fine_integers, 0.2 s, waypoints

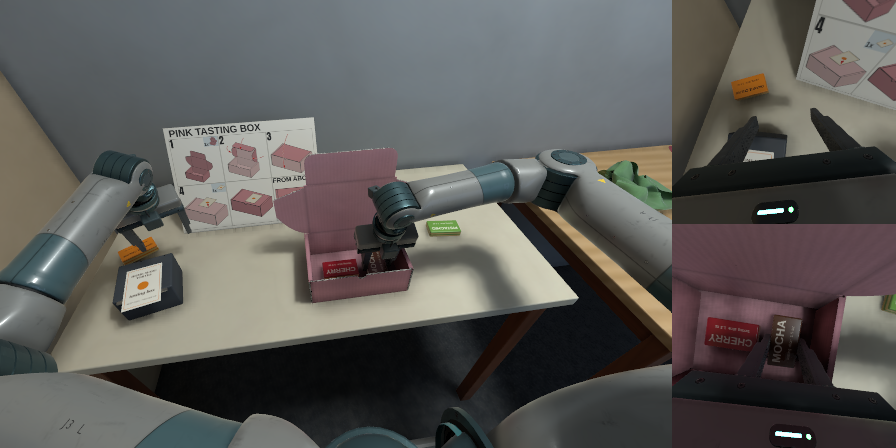R 549 108 26, 28 0 -96, 2 -100 0, 49. L 651 630 100, 35 18 -92, 46 -89 0, 97. Base. Camera 66 269 624, 73 -9 -68, -13 -99 -1
54934,10753,2610,-31108,-253,-4366,4919,65118,62985,9999,-29029,-7110,-5994,9730,0,0,0

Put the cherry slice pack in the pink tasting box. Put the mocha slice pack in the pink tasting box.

54950,10771,2534,-31134,-117,-4325,4497,68622,73320,8178,-28157,-8664,-6451,9730,14,-37,-3
